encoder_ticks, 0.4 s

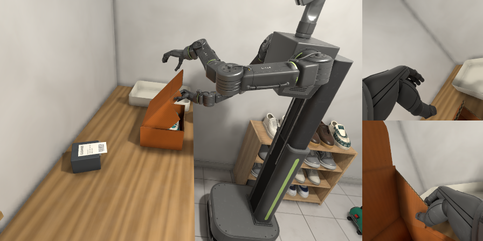R joints 13 24 -46 96 -55 -67 154, 565 -169 168, 90 21 -38, 31 -92 22, 0, tips 13 32 104, 18 45 106, 4 42 104, -10 38 101, -24 40 92. L joints 77 10 -79 90 24 -62 63, 604 -126 372, 38 -19 -90, -82 38 -43, 58, tips 13 -4 104, 17 -74 105, 3 -75 105, -10 -75 102, -23 -77 91. Torso joints 860. Base. Camera 550 961 704, -3 -85 -52, -99 -4 11
2194,2317,1520,3136,1421,1282,3803,0,13,32,104,18,45,106,4,42,104,-10,38,101,-24,40,92,2925,2160,1146,3070,2325,1345,2769,58,13,-4,104,17,-74,105,3,-75,105,-10,-75,102,-23,-77,91,860,0,0,2048

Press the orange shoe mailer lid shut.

2195,2317,1520,3134,1420,1284,3803,0,16,54,94,15,21,94,3,41,104,-10,38,101,-24,39,92,2885,2161,1122,3145,2261,1294,2819,59,13,-3,104,17,-74,105,3,-74,105,-11,-75,102,-24,-76,92,860,0,0,2048
